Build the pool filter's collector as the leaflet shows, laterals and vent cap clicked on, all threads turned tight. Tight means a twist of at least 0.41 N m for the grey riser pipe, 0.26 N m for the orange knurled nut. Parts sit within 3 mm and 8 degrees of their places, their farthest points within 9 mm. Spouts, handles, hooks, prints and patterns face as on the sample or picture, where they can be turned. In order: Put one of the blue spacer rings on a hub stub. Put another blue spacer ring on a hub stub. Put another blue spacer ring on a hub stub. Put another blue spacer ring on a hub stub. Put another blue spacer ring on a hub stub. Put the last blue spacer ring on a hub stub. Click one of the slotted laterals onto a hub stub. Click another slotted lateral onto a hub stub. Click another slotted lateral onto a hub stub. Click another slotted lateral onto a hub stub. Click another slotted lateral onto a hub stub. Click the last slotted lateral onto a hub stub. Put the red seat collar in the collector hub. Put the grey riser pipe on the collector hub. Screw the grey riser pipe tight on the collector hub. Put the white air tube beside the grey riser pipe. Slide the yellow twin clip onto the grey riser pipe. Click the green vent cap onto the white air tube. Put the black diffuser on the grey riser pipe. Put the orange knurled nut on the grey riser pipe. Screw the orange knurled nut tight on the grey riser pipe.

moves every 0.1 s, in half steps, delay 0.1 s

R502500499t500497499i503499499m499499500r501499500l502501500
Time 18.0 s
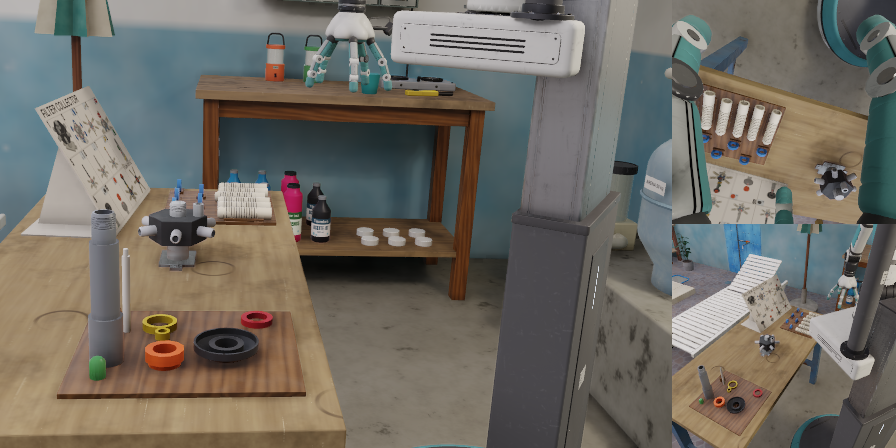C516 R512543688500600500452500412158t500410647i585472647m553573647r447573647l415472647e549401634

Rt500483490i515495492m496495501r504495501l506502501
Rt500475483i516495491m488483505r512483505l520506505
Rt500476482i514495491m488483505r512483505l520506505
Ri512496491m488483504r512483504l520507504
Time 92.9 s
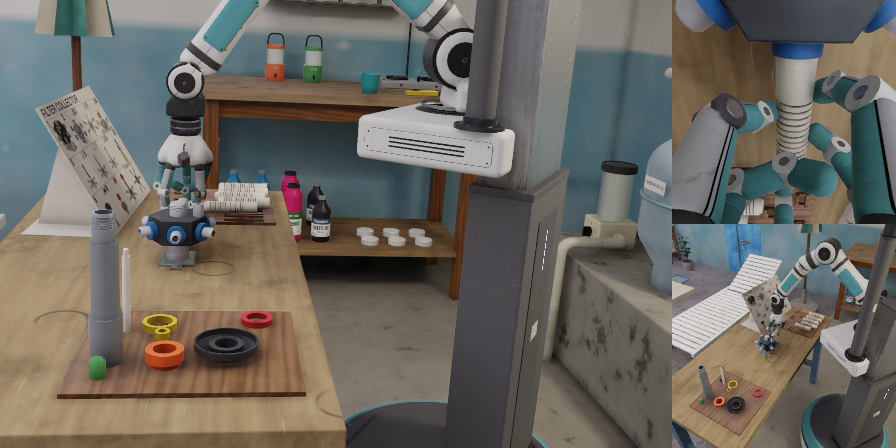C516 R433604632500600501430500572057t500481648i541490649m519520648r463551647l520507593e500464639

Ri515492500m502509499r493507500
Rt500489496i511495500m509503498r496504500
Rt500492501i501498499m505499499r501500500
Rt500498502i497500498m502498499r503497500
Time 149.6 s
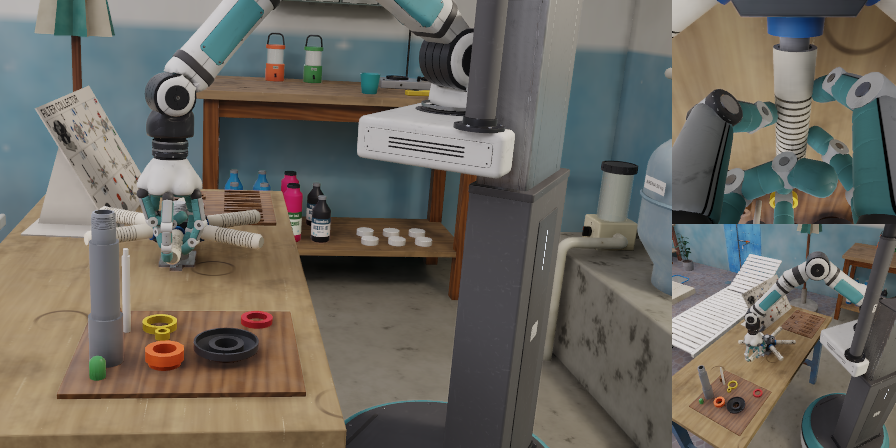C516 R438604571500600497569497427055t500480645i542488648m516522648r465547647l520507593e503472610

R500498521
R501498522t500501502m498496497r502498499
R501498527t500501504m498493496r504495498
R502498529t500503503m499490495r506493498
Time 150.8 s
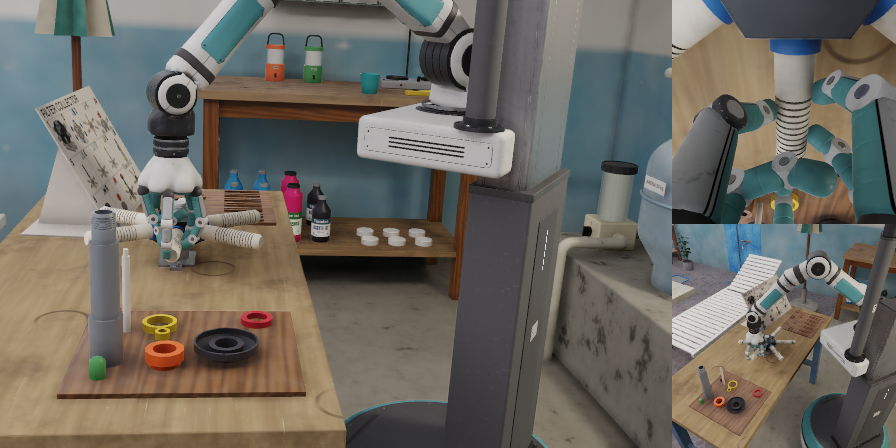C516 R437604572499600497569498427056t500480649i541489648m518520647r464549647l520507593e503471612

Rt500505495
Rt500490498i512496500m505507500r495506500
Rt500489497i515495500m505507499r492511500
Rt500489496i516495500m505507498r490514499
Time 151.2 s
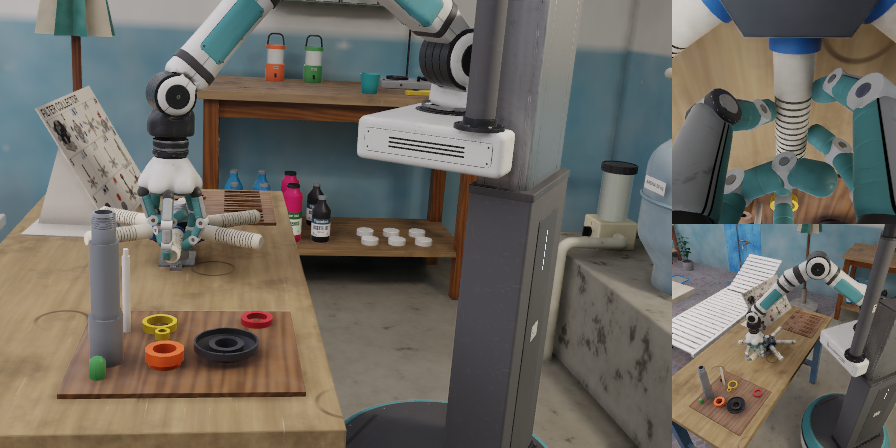C516 R437604572500600497569498427061t500476646i544488648m520521646r462550647l520507593e503471611

Rt500487499i512496499m504507500r495507499
Rt500496502i502498499m500504501r501499500
Rt500501503i497499499m498502502r504495500
Rt500505502m497500501r504495500
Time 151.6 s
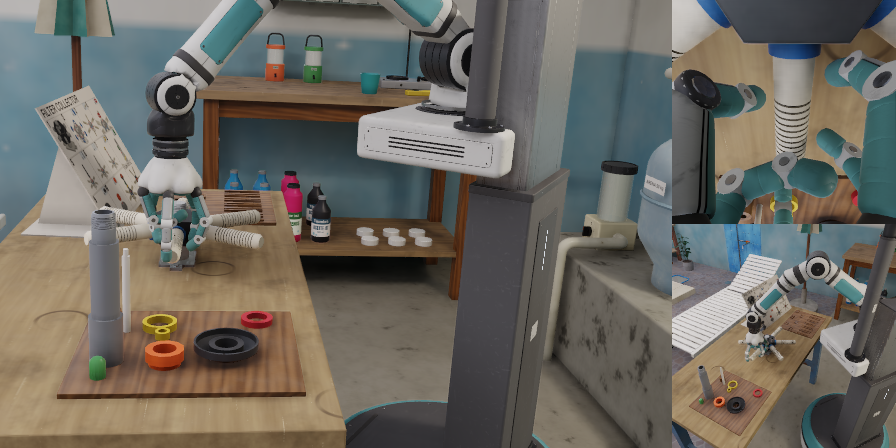C516 R437604573500600497569497427081t500464645i557483647m523528646r457558646l520507593e502471612

Rt500504501r503497500
hold
Ri499500500
Rt500501500
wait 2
R503484501
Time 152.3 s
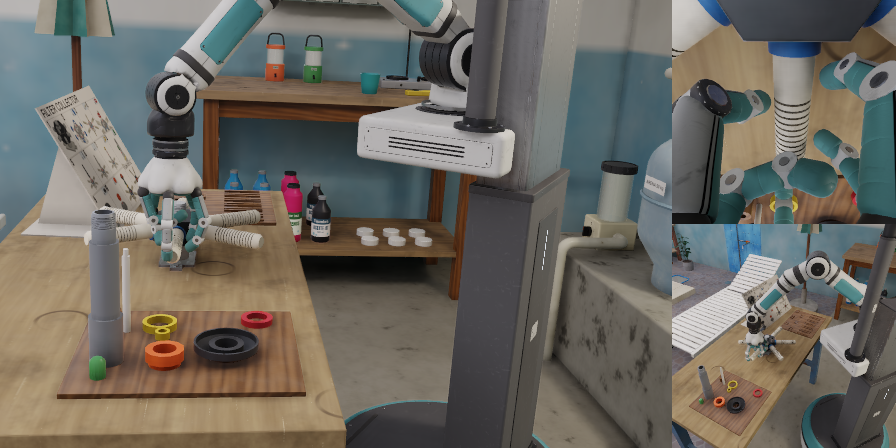C516 R437604573500600497569497427073t500469647i553483647m521528646r460555646l520507593e502471611

R503470501
R503460501
R503460501
R503466501
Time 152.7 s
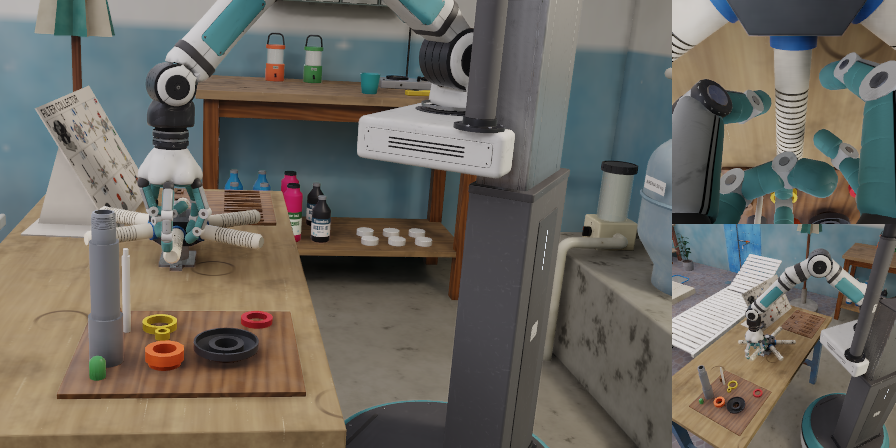C516 R437599573500600497569497427073t500470647i553483647m521528646r460555646l520507593e504469612

R503476501
R503488501
hold
hold
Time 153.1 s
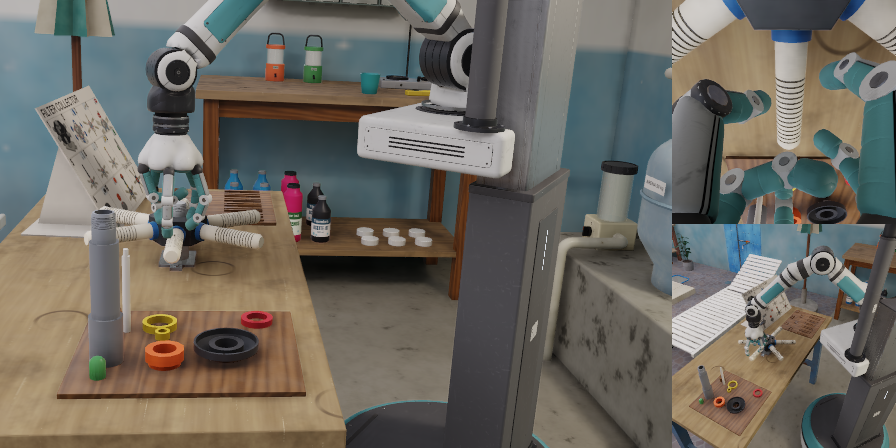C516 R438594573500600497569497427073t500470647i553483647m521528646r460555646l520507593e506466613

R514496488500506500500t500491500i484505500m502504500r514481501l490497522
R529496470500514500500r517477500l450484551
R550498450500524500500l452484548
R565498435502532499500l460487529
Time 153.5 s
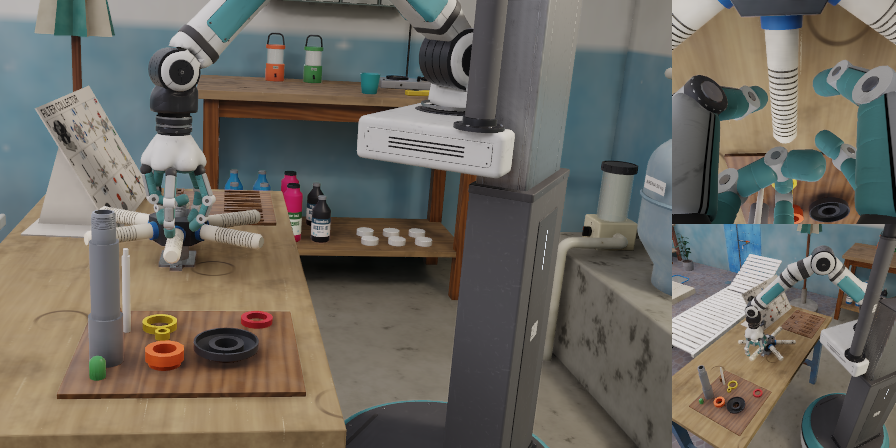C516 R440594570500600497565497424068t500463647i543486647m522530647r469542648l510504615e507466612

R574502423502540499500l474491511
R581510418502544499500l486495504
R582520417502544499500
R581530418502544499500
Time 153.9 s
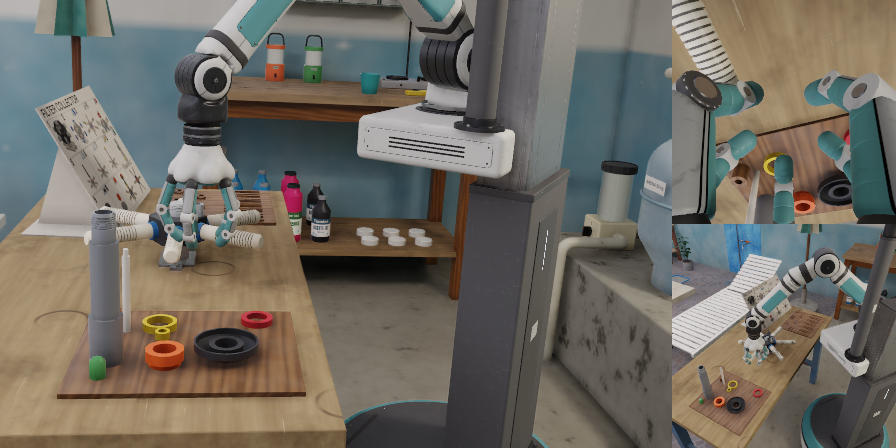C516 R455595554500600498541499409063t500461647i537488647m523532647r477532646l466489646e514465604

R574538423500542500500
R568540432499540498500
R558536444499534498500
R546530455500526500500
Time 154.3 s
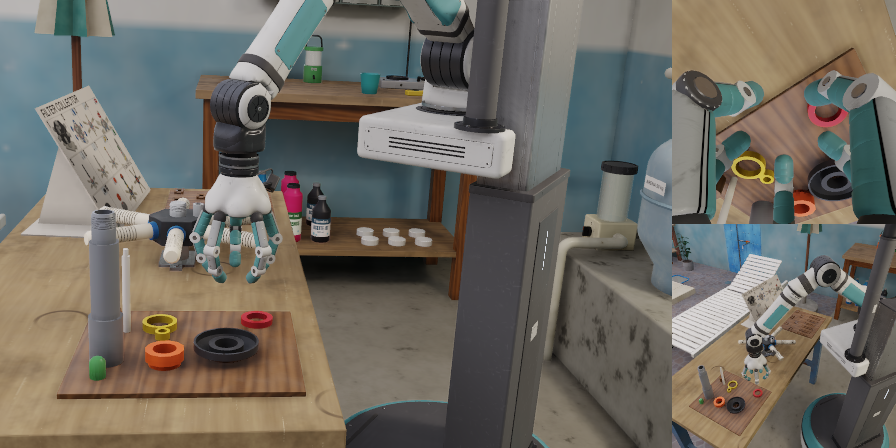C516 R472603537500600500511500401063t500461647i537488647m523532647r477532646l463488646e519469593

R532520467500518500500
R521512480500512500500
R510504493
hold
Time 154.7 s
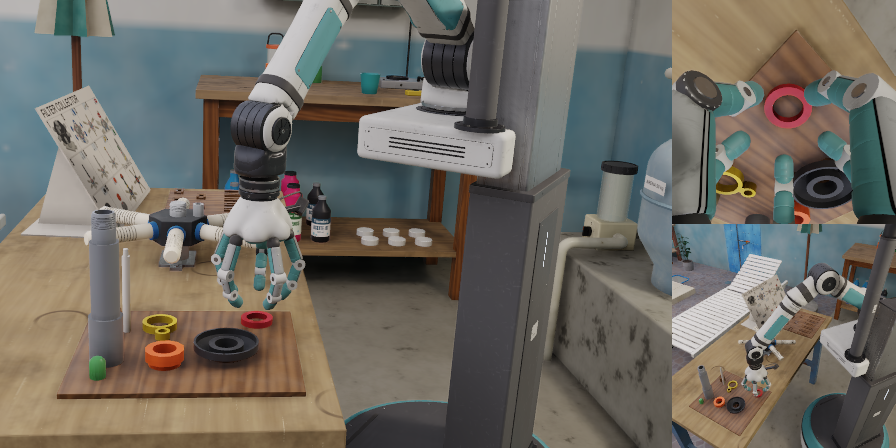C516 R479608529500600500496500400063t500461647i537488647m523532647r477532646l463488646e522473587

hold
R501498502
R501502502
R500516500
R500532500
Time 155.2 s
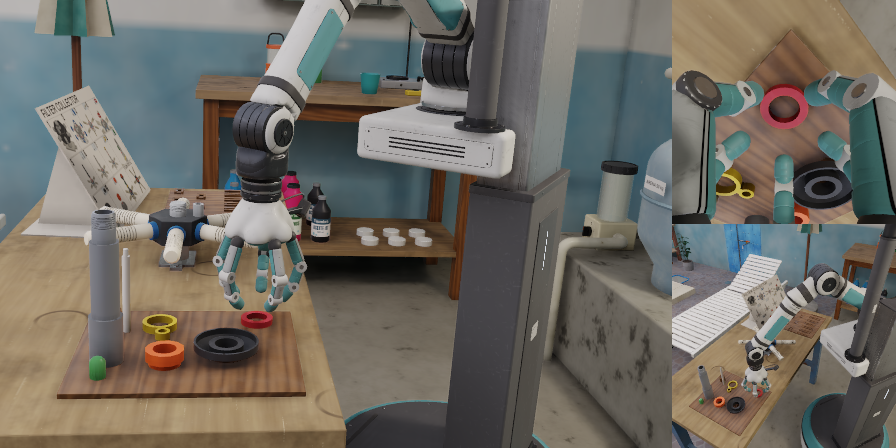C516 R479609528500600500495500400063t500461647i537488647m523532647r477532646l463488646e522474587

R501536502
R501530502497502499500
R501516502
R501504502500500500500
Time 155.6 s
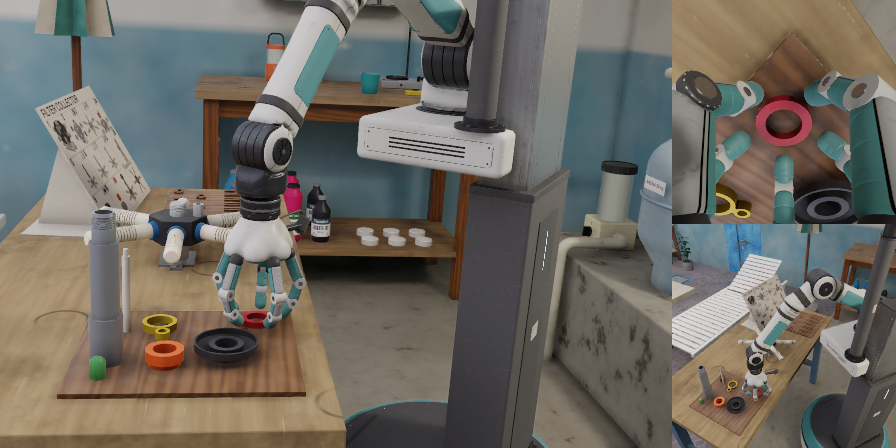C516 R479616528500600500495500400063t500461647i537488647m523532647r477532646l463488646e520478585

hold
hold
Rt500504500i496501500m498497500r502497500l503501500
Rt500508500i493502500m496494500r504495500l506502500
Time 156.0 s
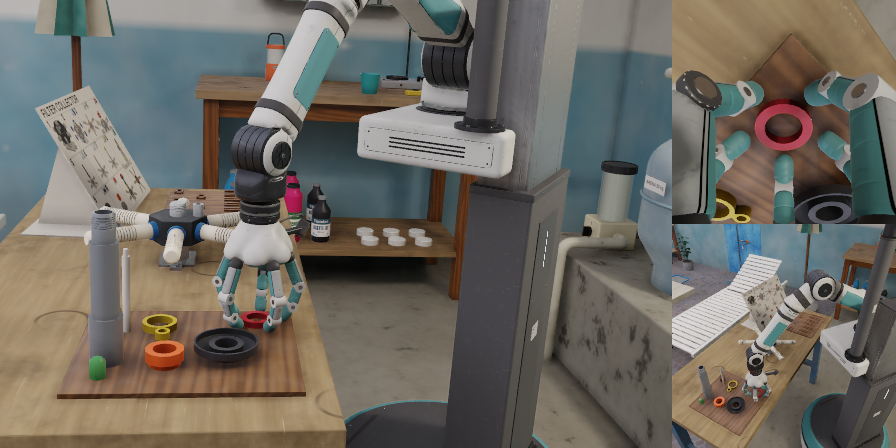C516 R479617528500600500495500400063t500461647i537488647m523532647r477532646l463488646e520479585

Rm494492500r506492500l509503500
Rt500506500i495502500m497496500r503496500l504501500
Rt500505500i495502500m497496500r503496500l504502500
Rt500503499i496501499m498497499r502498499l503501499
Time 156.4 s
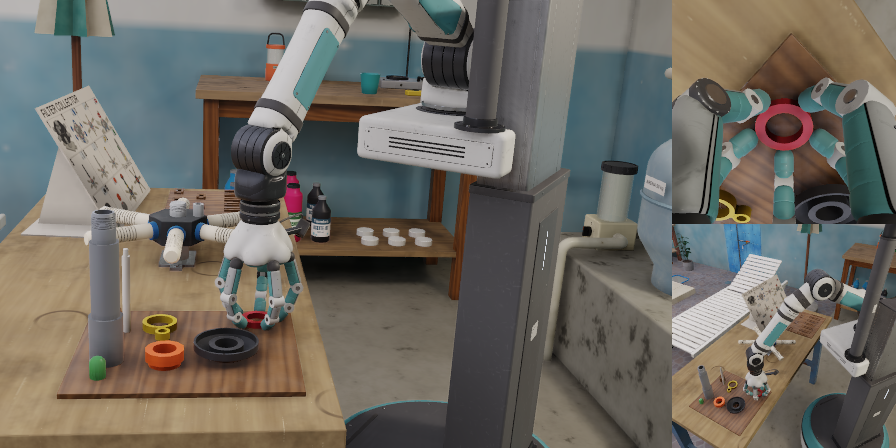C516 R479617528500600500495500400047t500469647i531490647m518525647r482525647l470490646e520479585

Rt500508497i489503496m493491496r506491496l510503496
Rt500513494i483506491m489484491r511485492l517505492
R501488502t500514493i481506490m488483490r511484491l519506491
R501470502i482506491
R492456518500504500500m489483491r511484491
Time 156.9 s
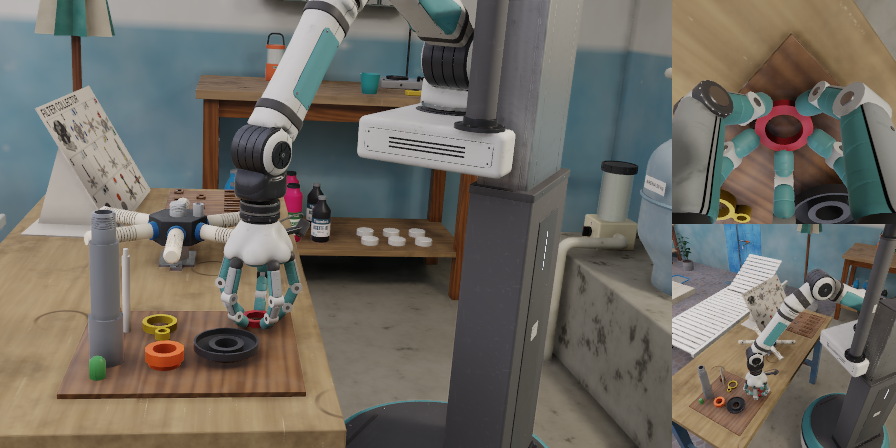C516 R479616528500600500495500400042t500472646i527491646m516524646r483523646l472491646e520478585

R475450546500514500500r512484491l519506491
R460448569500522500500
R452448583500524500500
R448450589500526500500
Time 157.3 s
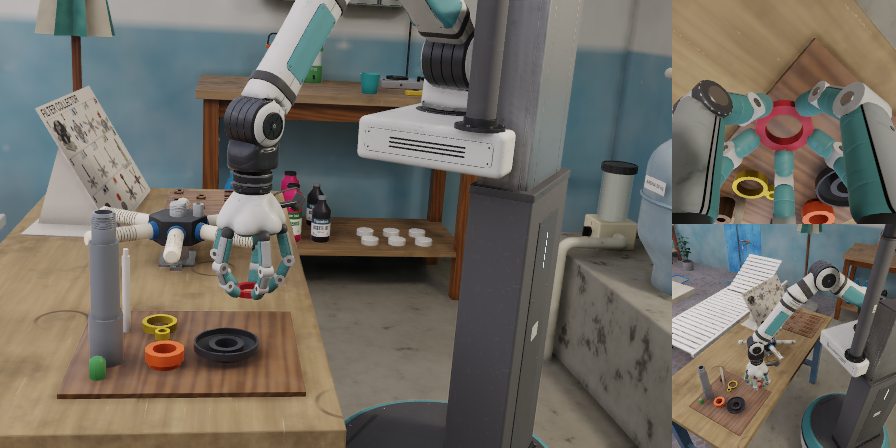C516 R474606537500600500486500401041t500472646i527491646m516524646r483523646l472491646e520470592

R448450589500528500500
R448452589502528499500
R448456592502528499500
R446462593501528502500
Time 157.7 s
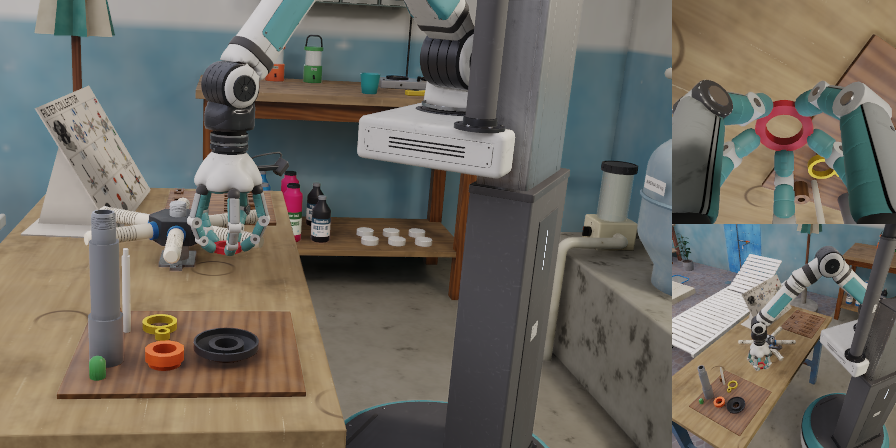C516 R463596556500600499466499406041t500472646i527491646m516524646r483523646l472491646e518461605

R445468596501526502500
R445474596502526499500
R445480596502528499500i482507491m489482490l519507491
R447484595501528502500
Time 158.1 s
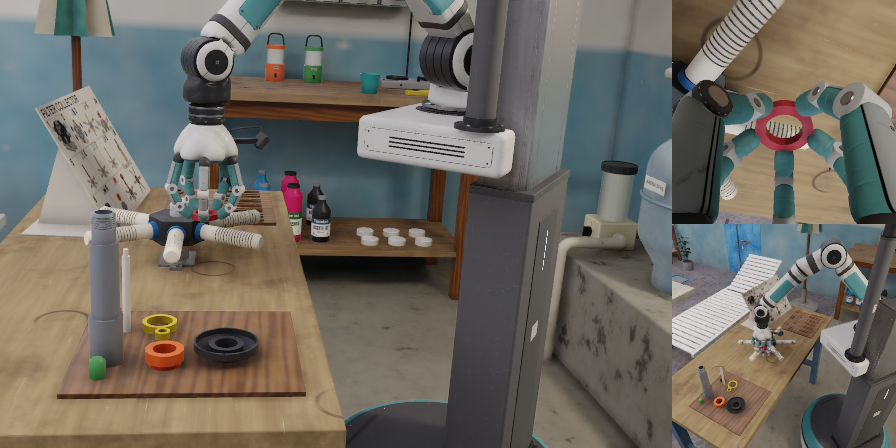C516 R451589576500600499447500415041t500472646i527491646m516524646r483523646l472491646e515457616

R449484591501526502500
R455490581500522500500
R462498568502518499500
R473508547503512501500
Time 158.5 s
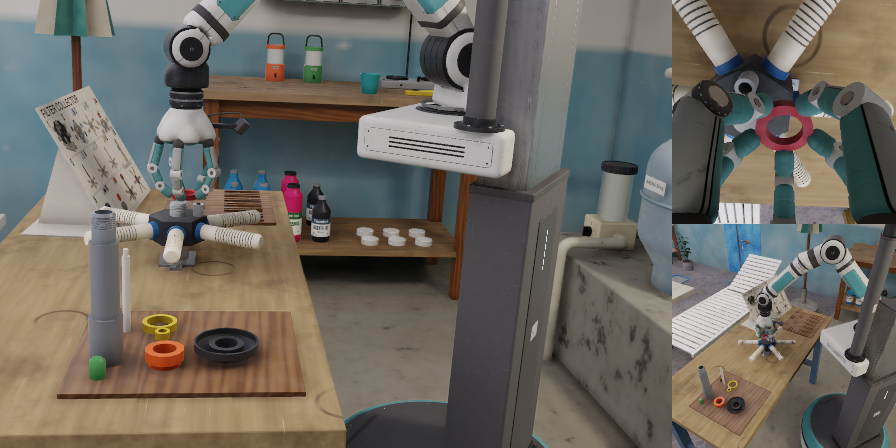C516 R439586596500600499432500427041t500472646i527491646m517524646r483523646l472491646e511457625

R488516525501506502500
R499514510
R502506504501502502500
Ri483508491r511483490
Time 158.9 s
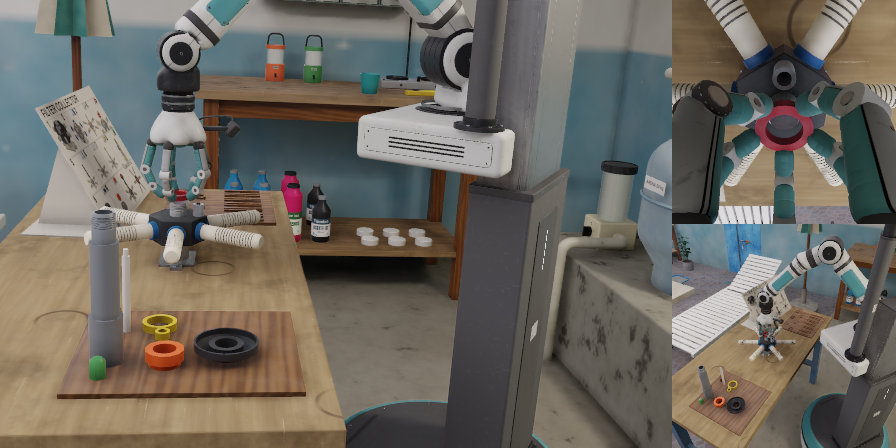C516 R435589602500600500428500431041t500472646i527491646m517524646r483523646l472491646e508459627

R502498499
hold
R503502501
R504510500498498501500
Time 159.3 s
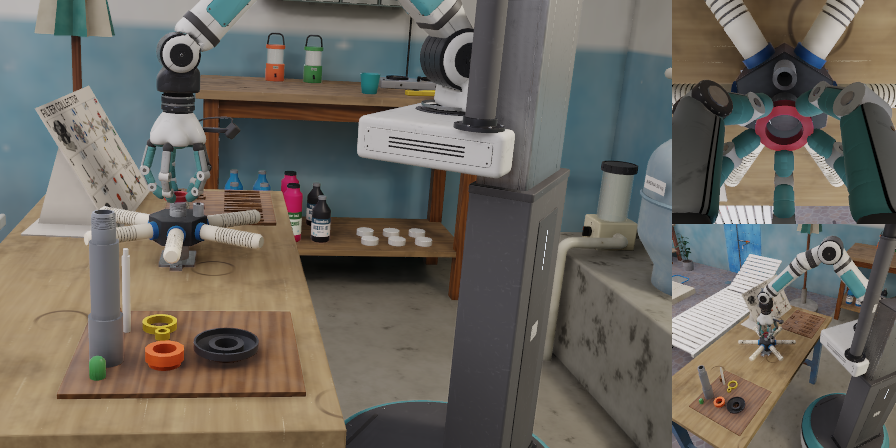C516 R435589602500600500427500432041t500472646i527491646m517524646r483523646l472491646e508459627

R504518500
R503522501
R503522501
R503520501
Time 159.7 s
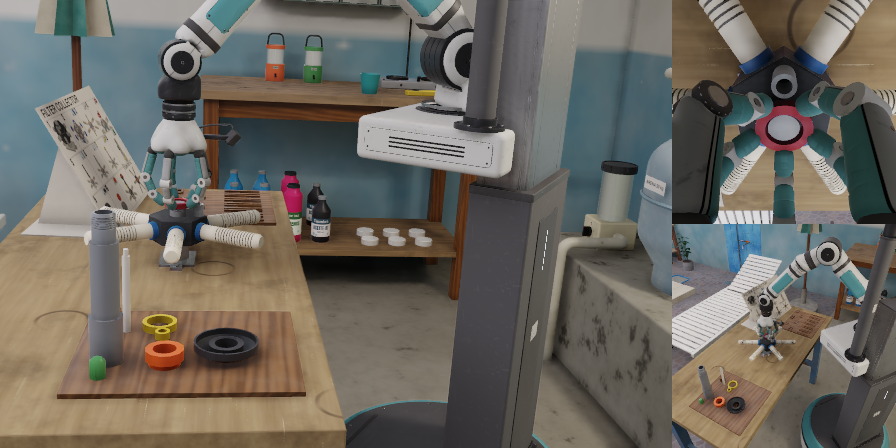C516 R435593602500600499428499431041t500472646i527491646m517524646r483523646l472491646e506460627

R503516501
hold
hold
hold
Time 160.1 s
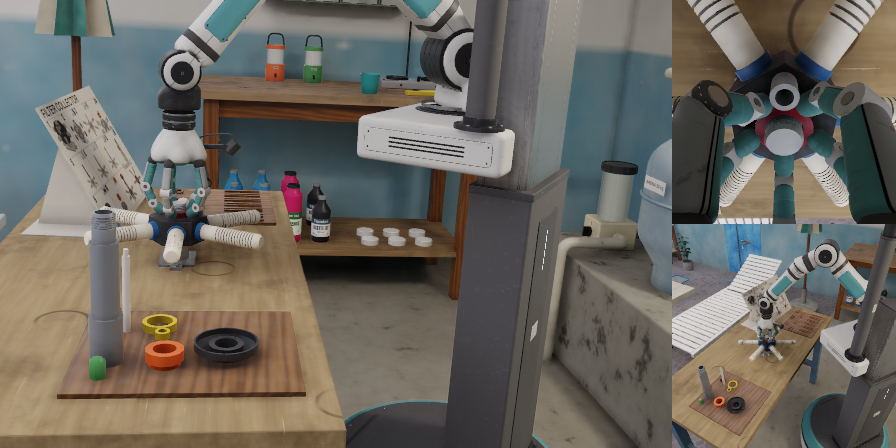C516 R435597602500600499428499431041t500472646i527491646m517524646r483523646l472491646e504462626

hold
Rt500507498i491504497m495490496r506491496l510503496
Rt500501500i499500500m500499500r500499500l501500500
Rt500499500i501500500m500501500r500501500l499500500
Rm500501500r500501500
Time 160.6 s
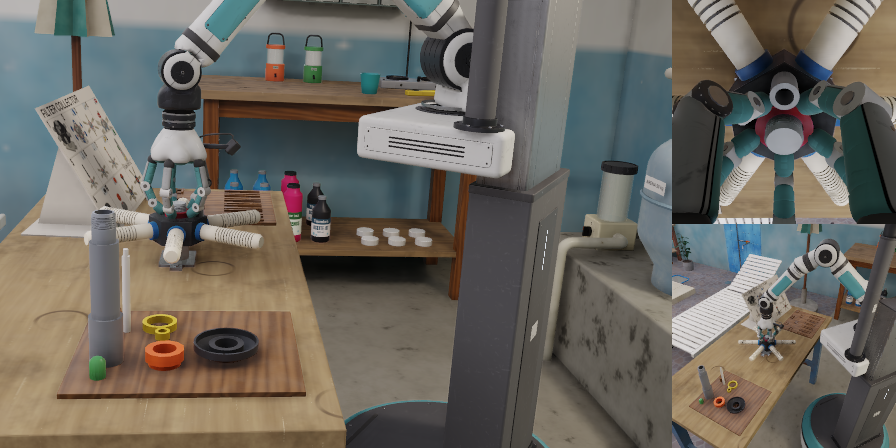C516 R435597602500600499428499431044t500471646i529491646m517525646r483524646l471491646e504462626

Rt500499499i500500499r500500499l499500499
Ri501500499m501500499r499500499
Rt500495500i504499500m503504500r497504500l495499500
Rt500494500i507498500m505505499r496506500l494498500
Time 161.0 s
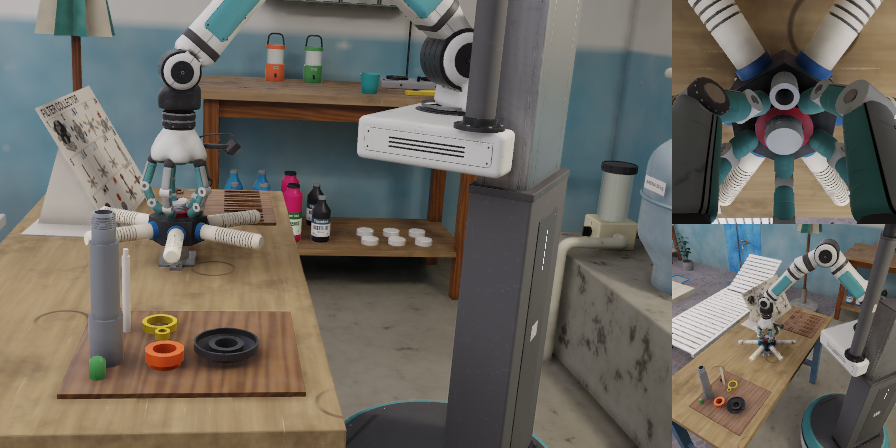C516 R435597602500600499428499431046t500469646i530490646m518526646r482525646l470490645e505462626

Rt500494501i505498501m504505500r496505501l495498501
Rm502502501r498503501
R503488501
R503470501
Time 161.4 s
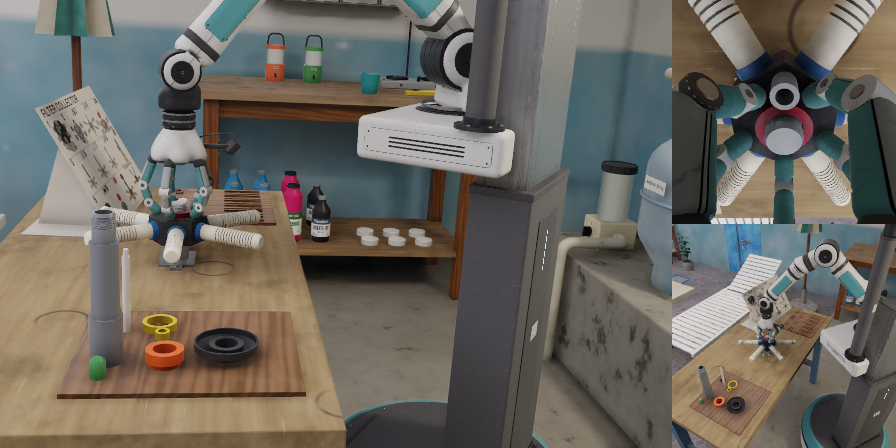C516 R435597602500600499428499431059t500463646i535488646m522531646r478531647l465489646e504462626

R503446501
R503426501
R503410501
R503402501
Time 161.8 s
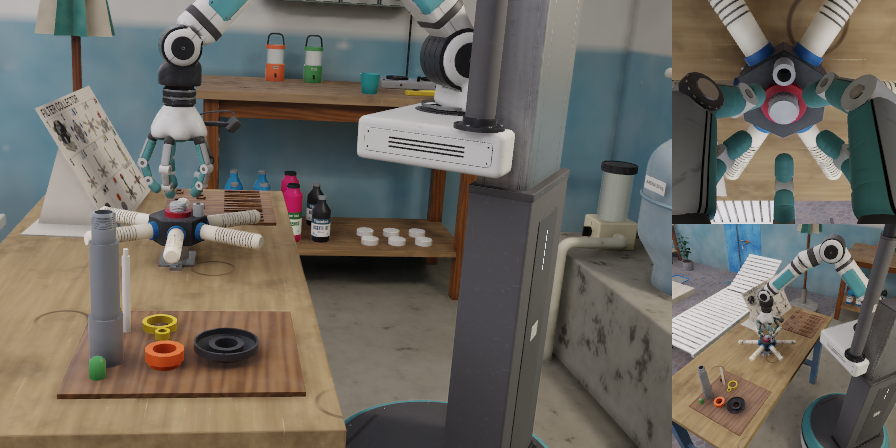C516 R435584602499600499428499431059t500463647i536488647m522530647r478531647l464488646e509457628

R503408501
R503420501
R503438501
R503456501
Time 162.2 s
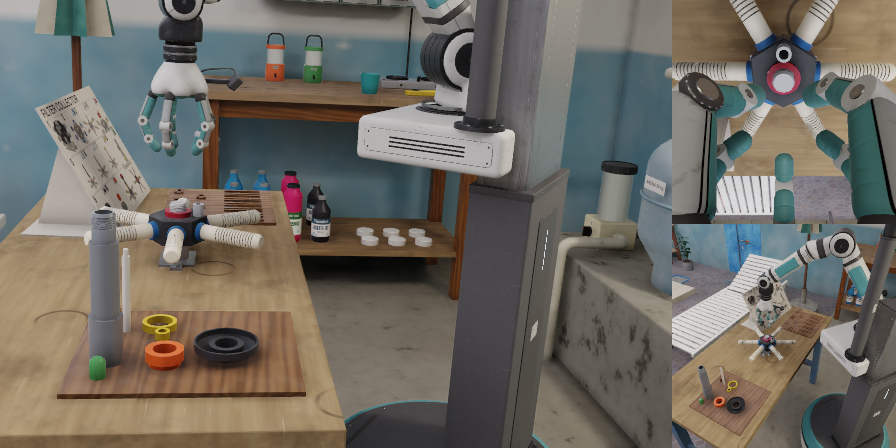C516 R435565602499600499428499431059t500463647i536488647m522530647r478531647l464488646e518450631

R503474501
hold
hold
hold
